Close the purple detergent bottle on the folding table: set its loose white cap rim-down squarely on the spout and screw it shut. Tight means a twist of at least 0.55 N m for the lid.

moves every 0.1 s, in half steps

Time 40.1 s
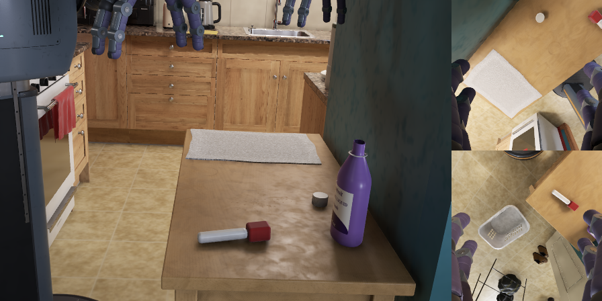C520 R465529460500600500570500572151t522413676i522587676m478587676r478413676e367479417 L553524569500600500430500428151t522588676i522412676m478412676r478588676e476482638

hold
R500506500 L500506500
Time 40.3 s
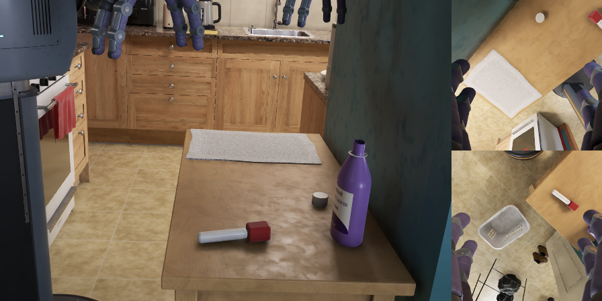C520 R465529460500600500570500572151t522413676i522587676m478587676r478413676e367479417 L553524569500600500430500428151t522588676i522412676m478412676r478588676e476482638

R500520500e500518500 L500518500e500518500
R500536500e500536500 L498534499e500536500
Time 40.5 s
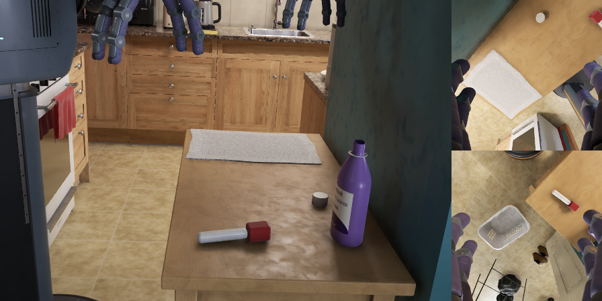C520 R465532460500600500570500572151t522413676i522587676m478587676r478413676e367481417 L553527569500600500430500428151t522588676i522412676m478412676r478588676e476484638

R500546500e500546500 L500546500e500546500
R500548500e498546499 L500550500e499546502
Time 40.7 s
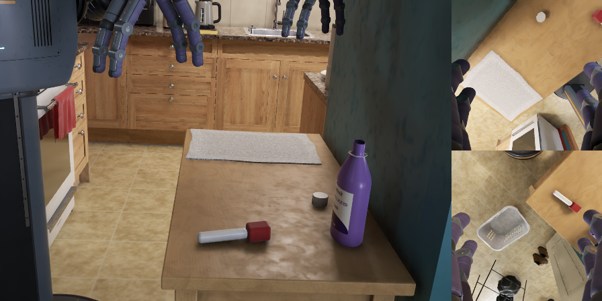C520 R465536460500600500570500572151t522413676i522587676m478587676r478413676e367486417 L553531569500600500430500428151t522588676i522412676m478412676r478588676e476489638

R498546499e498544499 L500546500e500544500
R498534499e500540500 L498534499e501540498
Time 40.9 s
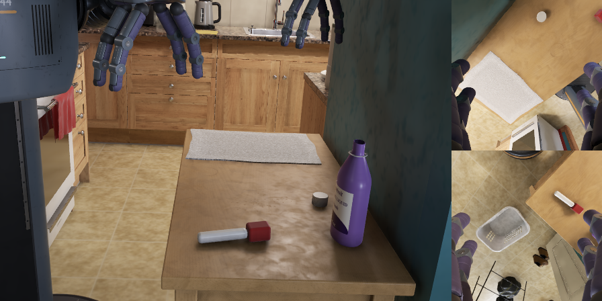C520 R465542460500600500570500572151t522413676i522587676m478587676r478413676e366491417 L553538569500600500430500428151t522588676i522412676m478412676r478588676e476494639

R498518499e502526501 L498518499e500526497
hold
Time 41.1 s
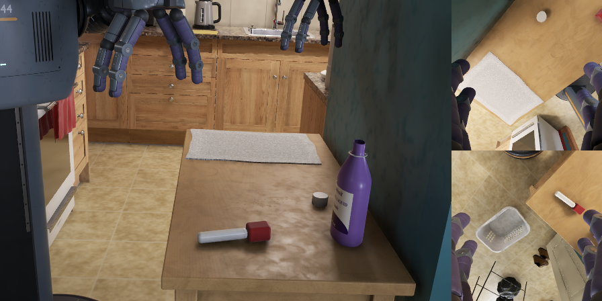C520 R465544459500600500570500572151t522413676i522587676m478587676r478413676e367494417 L553539569500600500430500428151t522588676i522412676m478412676r478588676e476497638

hold
R499500502 L499500502
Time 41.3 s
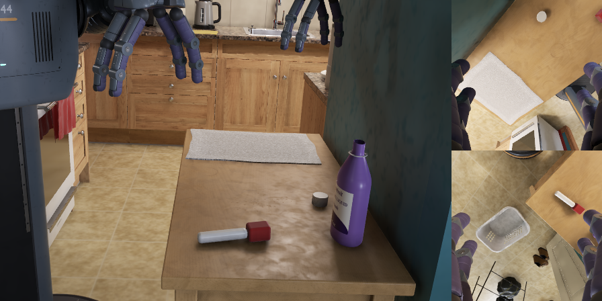C520 R465543459500600500570500572151t522413676i522587676m478587676r478413676e367494417 L553539569500600500430500428151t522588676i522412676m478412676r478588676e476497638

hold
Lt500499500i500501500m500501500r500499500
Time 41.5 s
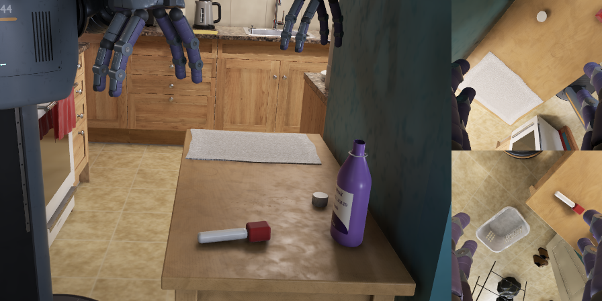C520 R465543460500600500570500572151t522413676i522587676m478587676r478413676e367494417 L553539569500600500430500428151t522588676i522412676m478412676r478588676e476497638

L502514491500490500500t500491500i500509500m500509500r500491500
L505536481500476500500t500488500i500512500m500512500r500488500
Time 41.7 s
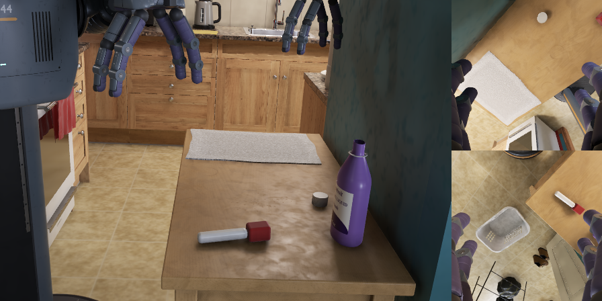C520 R465543460500600500570500572151t522413676i522587676m478587676r478413676e367494417 L553541568500600500435500424145t522582676i522418676m478418676r478582676e477497638

L509554472500460500500t500489500i500511500m500511500r500489500
L511566466500446500500t500492500i500511500m500511500r500489500
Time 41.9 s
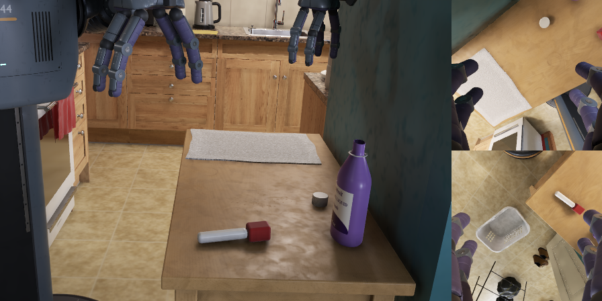C520 R465543460500600500570500572151t522413676i522587676m478587676r478413676e367494417 L554548565500600500449500414131t522575676i522425676m478425676r478575676e478498637

L511570463500436500500t500495500i500511500m500511500r500489500
L511570463500430500500t500495500i500511500m500511500r500489500
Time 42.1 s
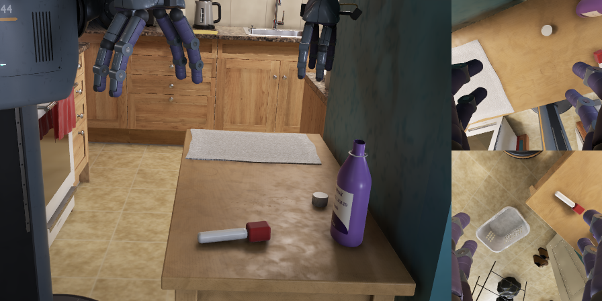C520 R465544460500600500570500572151t522413676i522587676m478587676r478413676e367494417 L555554562499600501466500406122t522572676i522430676m478430676r478570676e480498635

L511566463498428499500t500494500i500511500m500511500r500489500
L510564465498426499500t500493500i500511500m500511500r500489500
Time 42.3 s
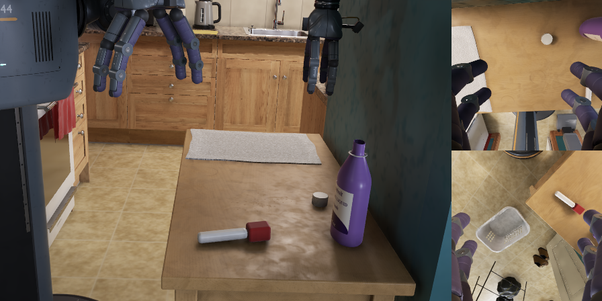C520 R465544460500600500570500572151t522413676i522587676m478587676r478413676e367494417 L557563557499600500500500400110t522568676i522438676m478438676r478562676e482497632

L509562466500426497500t500492500i500511500m500511500r500489500
L510562467500426497500t500492500i500512500m500512500r500488500
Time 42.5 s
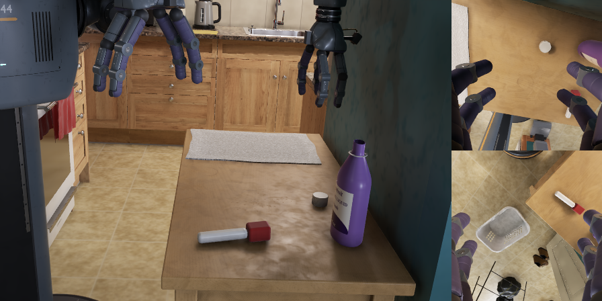C520 R465544460500600500570500572151t522413676i522587676m478587676r478413676e367494417 L558570553500600501528501404098t522563676i522445676m478445676r478555676e484496629

L511562466498426499500t500491500i500512500m500512500r500488500
L511562466498426499500t500491500i500512500m500512500r500488500
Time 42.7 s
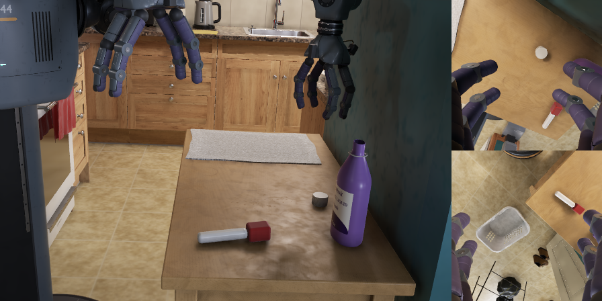C520 R465544460500600500570500572151t522413676i522587676m478587676r478413676e367494417 L559577549499600501554501416086t522557676i522452676m478452676r478548676e486494625

L510566467498428499500t500491500i500511500m500511500r500489500
R500500500 L510568467498428499500t500491500i500505500m500505500r500495500
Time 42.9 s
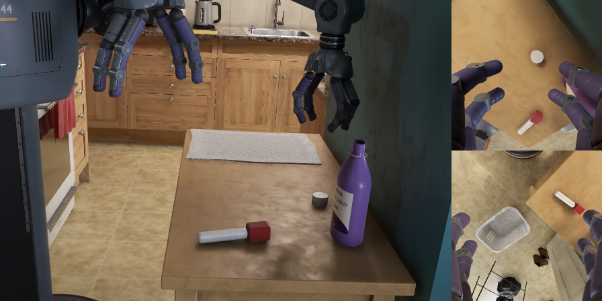C520 R465544460500600500570500572151t522413676i522587676m478587676r478413676e367494417 L560585546499600501575501434074t522552676i522459676m478459676r478541676e489493620

L510574467498426499500t500489500i500504500m500504500r500496500
L509582469500426497500t500488500
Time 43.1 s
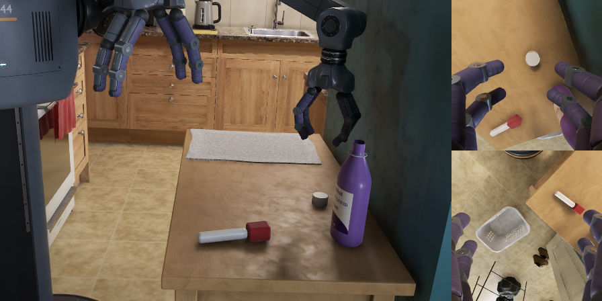C520 R465544460500600500570500572151t522413676i522587676m478587676r478413676e367494417 L561594542499600501591501458066t522545676i522460676m478460676r478540676e491492615

L508588473500438497500t500493499i500514498m500514498r500486498
L507590478497456498500t500497500i500501500m500501500r500499500
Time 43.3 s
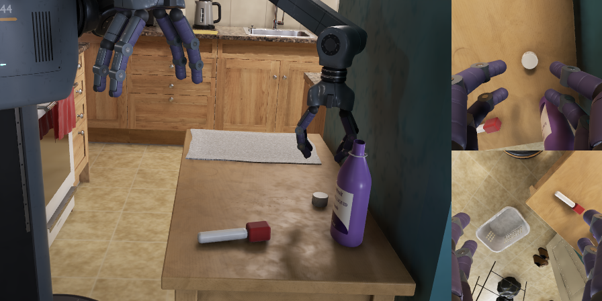C520 R465544460500600500570500572151t522413676i522587676m478587676r478413676e367494417 L562604539499600501598501478054t522540676i522466675m478466675r478534675e494493609

L507580485497474498500t500499500
L503562492
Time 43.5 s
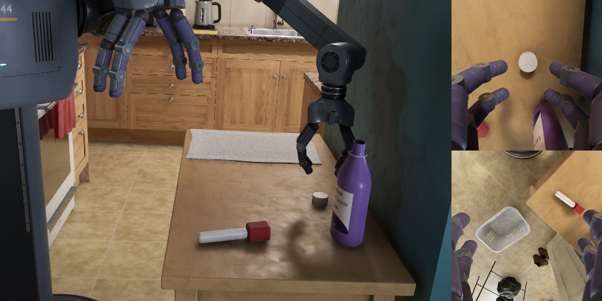C520 R465544460500600500570500572151t522413676i522587676m478587676r478413676e367494417 L562612538499600501599501486057t522539676i522463676m478463676r478537676e497495605

L501534498t500499500
L498512499498500499500
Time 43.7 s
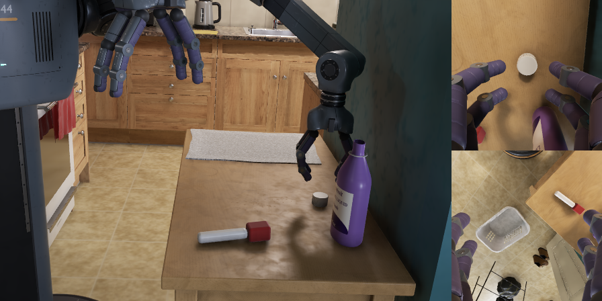C520 R465544460500600500570500572151t522413676i522587676m478587676r478413676e367494417 L563615538500600500599501486058t522539676i522462676m478462676r478538676e498497604

hold
hold
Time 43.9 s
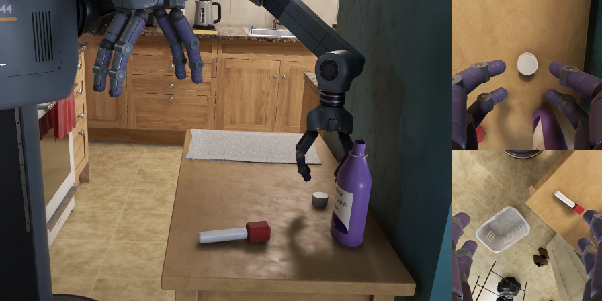C520 R465544460500600500570500572151t522413676i522587676m478587676r478413676e367494417 L562615538500600500599500486058t522539676i522462676m478462676r478538676e498497604

L502502501t500499500i500501500m500501500r500499500
L502516504t500495500i500505500m500505500r500495500
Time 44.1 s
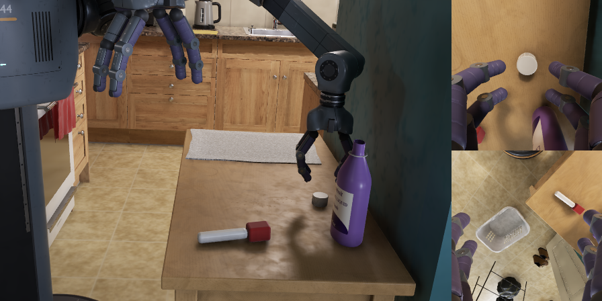C520 R465544460500600500570500572151t522413676i522587676m478587676r478413676e367494417 L563616538500600500599500486058t522539676i522462676m478462676r478538676e498497604

L501532506t500495500
L499544504t500495500i500505500m500505500r500495500
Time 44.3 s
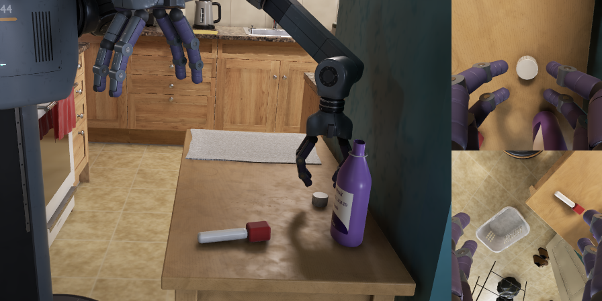C520 R465544460500600500570500572151t522413676i522587676m478587676r478413676e367494417 L563620538500600500599500486050t522534676i522466676m478466676r478535676e498498603

L500544503t500495500i500505500m500505500r500495500
L500540503t500495500i500505500m500505500r500495500
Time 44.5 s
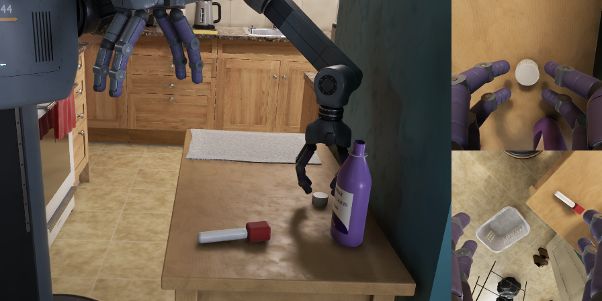C520 R465544460500600500570500572151t522413676i522587676m478587676r478413676e367494417 L563625539500600500599500486044t522532676i522468676m478468676r478532676e500500601

L502534501t500495500i500505500m500505500r500495500
L499526502t500495500i500505500m500505500r500495500
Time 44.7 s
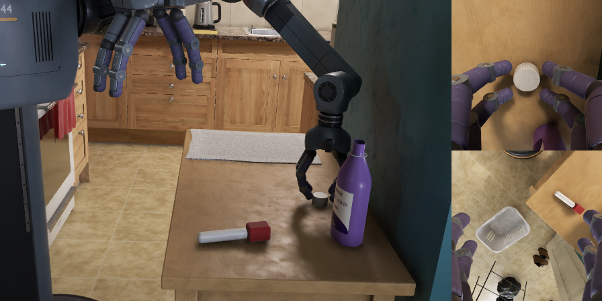C520 R465544460500600500570500572151t522413676i522587676m478587676r478413676e367494417 L563628539500600500599500486040t522529676i522470676m478470676r478530676e500502600

L500520500t500495500i500505500m500505500r500495500
L500510500t500495500i500505500m500505500r500495500
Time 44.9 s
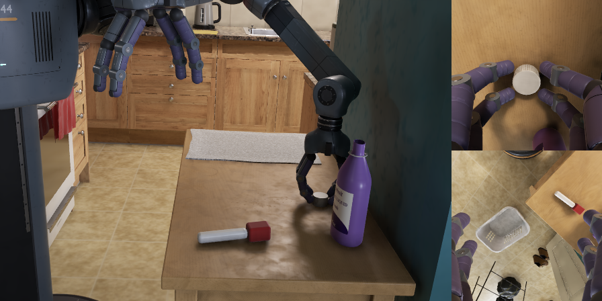C520 R465544460500600500570500572151t522413676i522587676m478587676r478413676e367494417 L563630539500600500599500486033t522526676i522473676m478473676r478527676e501503599

Lt500495500i500505500m500505500r500495500
Lt500495500i500505500m500505500r500495500
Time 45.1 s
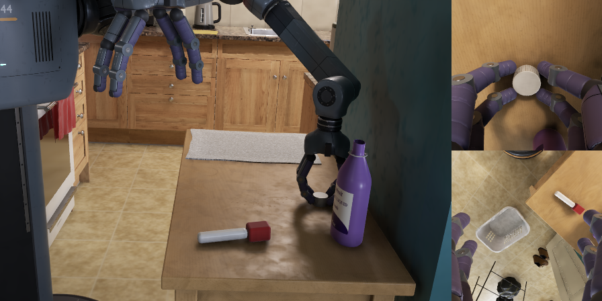C520 R465544460500600500570500572151t522413676i522587676m478587676r478413676e367494417 L563631539500600500599500486028t522523676i522476676m478476676r478524676e501503599

Lt500495500i500505500m500505500r500495500
Lt500495500i500505500m500505500r500495500
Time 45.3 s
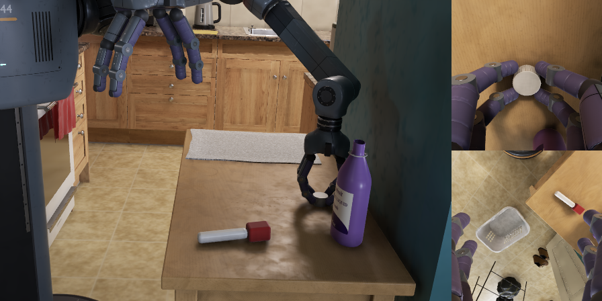C520 R465544460500600500570500572151t522413676i522587676m478587676r478413676e367494417 L563631539500600500599500486021t522520676i522479676m478479676r478521676e501503600

Lt500495500i500505500m500505500r500495500
Lt500495500i500505500m500505500r500495500
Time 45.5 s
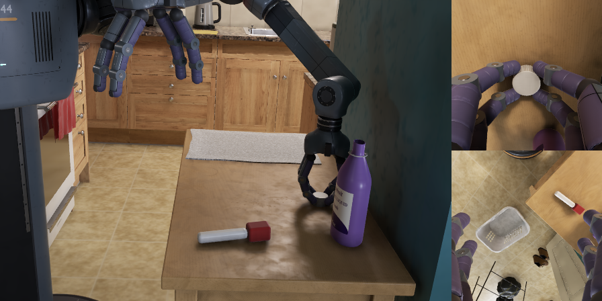C520 R465544460500600500570500572151t522413676i522587676m478587676r478413676e367494417 L563631539500600500599500486015t522516676i522482676m478482676r478518676e501503600

Lt500498500i500506500m500501500r500494500
Li500502499m500503499r500498499
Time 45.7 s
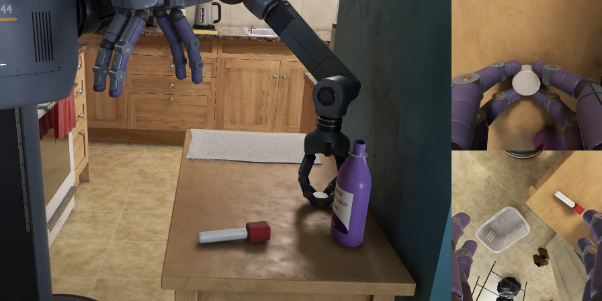C520 R465544460500600500570500572151t522413676i522587676m478587676r478413676e367494417 L563631539500600500599500486013t522516676i522483677m478482677r478517677e501503600

Lt500494497i500508496m500510496r500492496
Lt500489495i500515493m500517493r500486493
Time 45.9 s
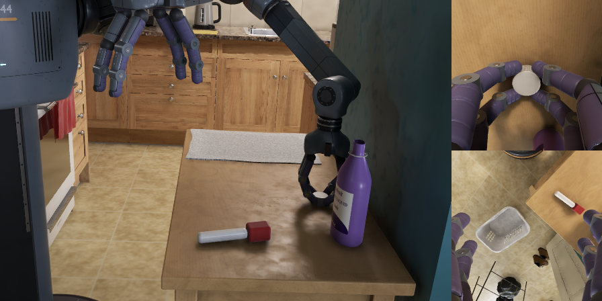C520 R465544460500600500570500572151t522413676i522587676m478587676r478413676e367494417 L563631539500600500599500486012t522515676i522484676m478483676r478516676e501503600

Lt500487494i500518492m500519492r500482492
R502502501t500504500i500496500m500496500r500504500 L500496500
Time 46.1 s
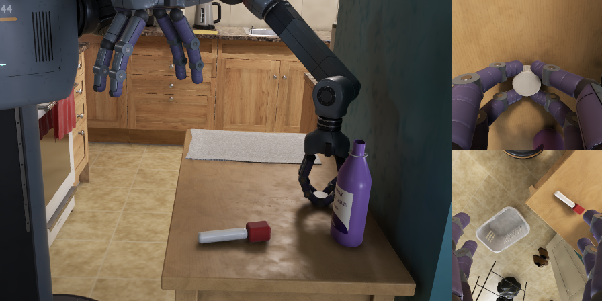C520 R465544460500600500570500572151t522413676i522587676m478587676r478413676e367494417 L563631539500600500599500486008t523514675i522486675m478485675r478515675e501503600

R517514511498496493500t500505500i500495500m500495500r500505500 L500474500
R536528523492494484500 L498448499
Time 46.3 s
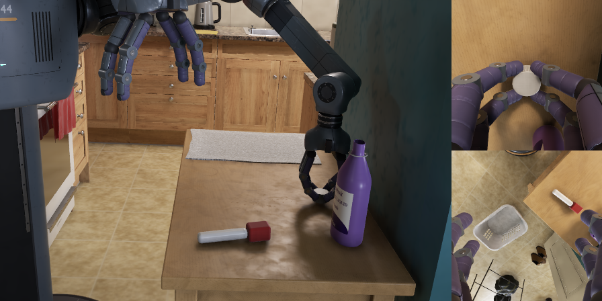C520 R468546461504600499568499573147t522417676i522583676m478583676r478417676e367495417 L563627539500600500599500486008t523513675i522486675m478485675r478515675e500502600

R553542536487490475500t500503500i500496500m500496500r500504500 L498420499
R565552543484486465500t500503500e519512505 L499402502500498500500e479468534
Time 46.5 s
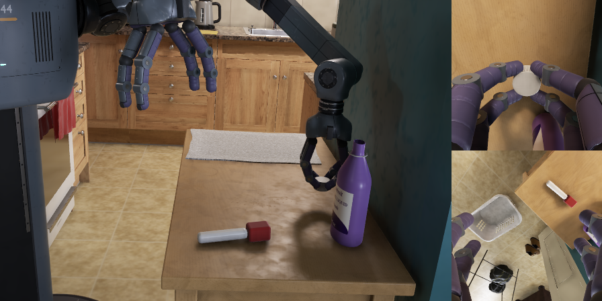C520 R475551465514599493565496576143t522418676i522581676m478581676r478419676e370496418 L563617539500600499599499486008t523513675i522486675m478485675r478515675e498498603

R573558546482482458500t500502501i500494501m500494501r500506501e518514503 L500390500500488500500
R573560546480480454500t500512503i500480504m500480504r500520504e517520501 L500382500502472501500
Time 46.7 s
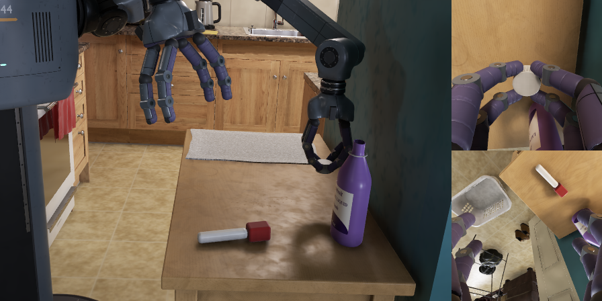C520 R484557470530595488558492581138t522420677i522578677m478578677r478422677e372497419 L563605539501600499600499493008t523513675i522486675m478485675r478515675e496495607

R570560547480480451500t500502501i500496501m500496501r500504501e518526499 L500382497502450501500
R568558545479480448500t500510501i500486502m500486502r500514502e519522502 L502388494502432501500
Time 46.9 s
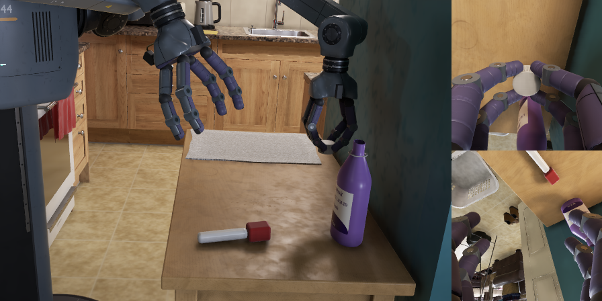C520 R492564474547587483551489585125t522425678i522569679m478569679r478431679e375500419 L563592539501600499599499514008t523513675i522486675m478485675r478515675e493490609

R564554542480480451500t500494498i500511497m500511497r500489497e522520504 L503400487502426501500
R558550540481480455500t500495498e526530505 L505414481502428501500
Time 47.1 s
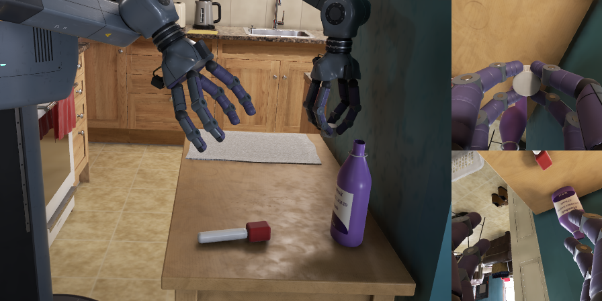C520 R500569479562576481543488590126t522425677i522571678m478571678r478429678e378502420 L563582537501600499591499542008t523513675i522486675m478485675r478515675e490484608

R556550538483480457500e532544507 L506428472500430503500
R557550534483482457500 L509438462500432503500
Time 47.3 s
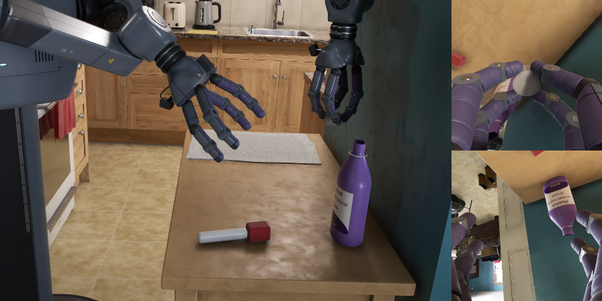C520 R507574483574564481534488593138t522421676i522578676m478578676r478422676e382506421 L564574534500600500577500564008t523513675i522486675m478485675r478515675e489480605

R559550535483482457500 L511446453502434501500
R560554537483482457500 L514458443500434500500e506484444
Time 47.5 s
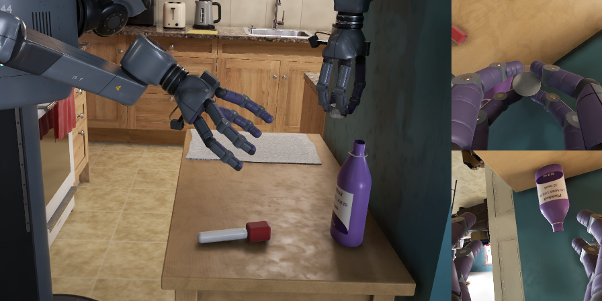C520 R514579487584551482527490596139t522421676i522579676m478579676r478421676e386514422 L565569528500600500558500581008t523513675i522486675m478485675r478515675e489477599

R565556537482482458500 L515468435500434500500e518508451
R572562538482482458500 L518478425500432500500e528528451
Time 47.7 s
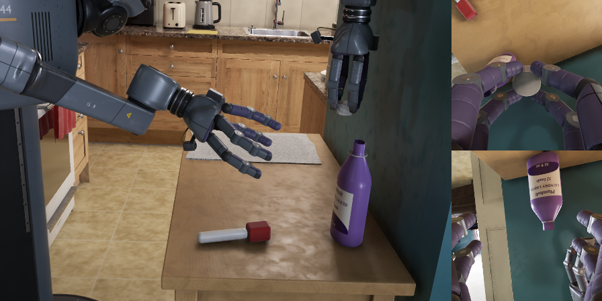C520 R519583490590540484521492597139t522421676i522579676m478579676r478421676e392523425 L566566522500600500542500591008t523513675i522486675m478485675r478515675e490477593

R580570537482480458500 L521488418500428500500e529532439
R580572531486484466500 L523496412500428500500e526532427
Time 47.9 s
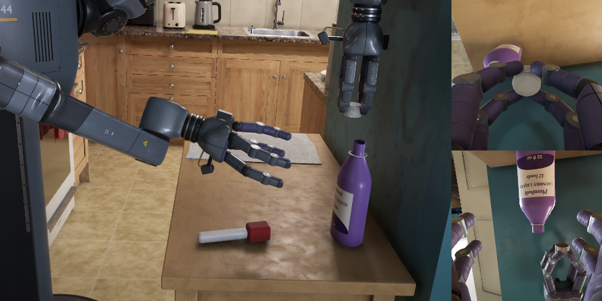C520 R528590494596525488514497599139t522421676i522579676m478579676r478421676e397533430 L569564514500600501515500599008t523513675i522486675m478485675r478515675e494481586

R574568522490490477500 L521502410498436499500e521530420
R560552511495494486500 L516504424498450499500e516530434
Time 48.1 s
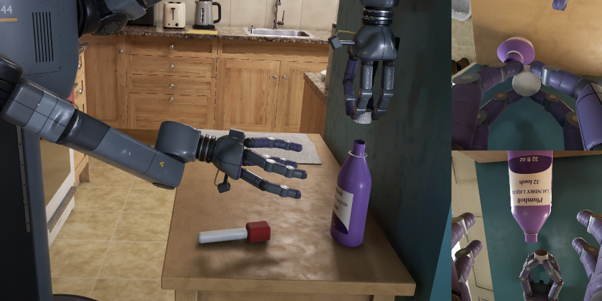C520 R539599497598515491509500600139t522421676i522579676m478579676r478421676e402542436 L572565501499600501485499599008t523513675i522486675m478485675r478515675e496484577

R543538503 L512502446498466499500e511524450
R523520500 L505500471498482499500e504512472
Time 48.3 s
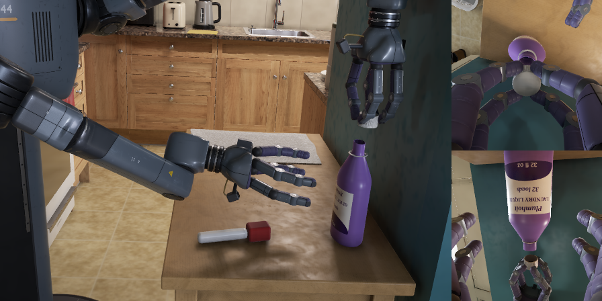C520 R543602497599514492509500600139t522421676i522579676m478579676r478421676e404545441 L573565496499600500475499597008t523513675i522486675m478485675r478515675e497487571

R507506501 L500500490
hold
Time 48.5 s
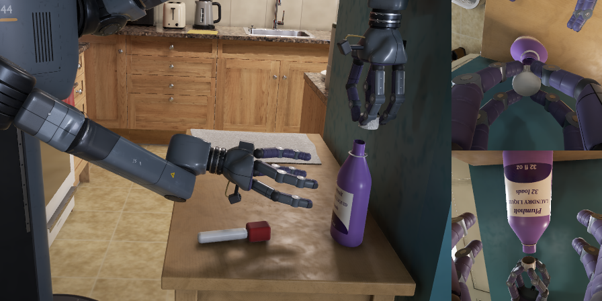C520 R543603498599514492508500600139t522421676i522579676m478579676r478421676e405546441 L573565495499600500474500596008t523513675i522486675m478485675r478515675e497488569

hold
hold
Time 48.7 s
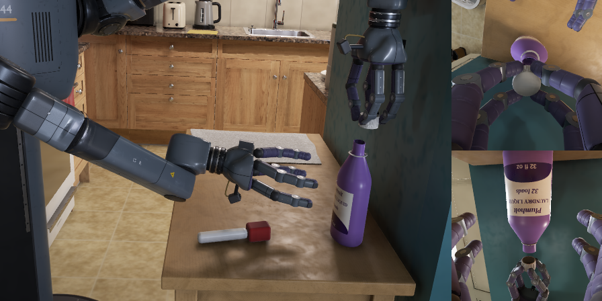C520 R543602497599514492508500600139t522421676i522579676m478579676r478421676e405546441 L573565495500600500474500597008t523513675i522486675m478485675r478515675e497488569

hold
R518504499t500506500i500495500m500495500r500505500 L495508504
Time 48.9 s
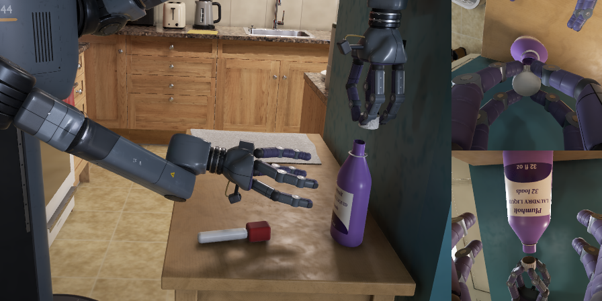C520 R544603497599514492508500600139t522421676i522579676m478579676r478421676e405546441 L573565495500600500474500597008t523513675i522486675m478485675r478515675e497488570

R540508498 L486518505
R558512500 L486524505
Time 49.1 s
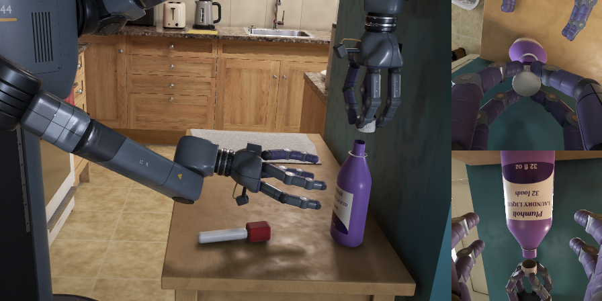C520 R549604497599514492508500600129t522426676i522575676m478575676r478425676e406548444 L571568496500600500474500597008t523513675i522486675m478485675r478515675e497487571

R571512500t500506501i500490502m500490502r500510502 L489526504
R574508499t500499500i500499500m500499500r500501500e523528556 L495526504
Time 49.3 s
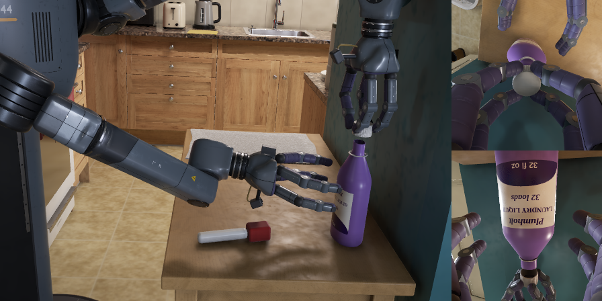C520 R557605497599513492508500600123t522429677i522571677m478571677r478429677e409550450 L570571496500600500474500597008t523513675i522486675m478485675r478515675e497487572

R569504495t500504501i500489501m500489501r500511501e520530556 L497522500
R555502494t500498499i500504499m500504499r500496499e513522548 L497512500
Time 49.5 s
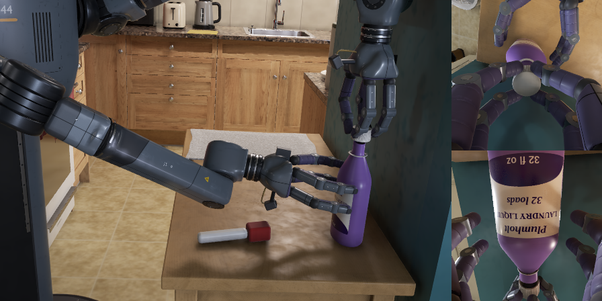C520 R563605497599514492508500600122t522428677i522570677m478570677r478430677e412554456 L570573497500600500474500597008t523513675i522486675m478485675r478515675e498488572

R538500497e509518537
R520498498t500497499e504512521
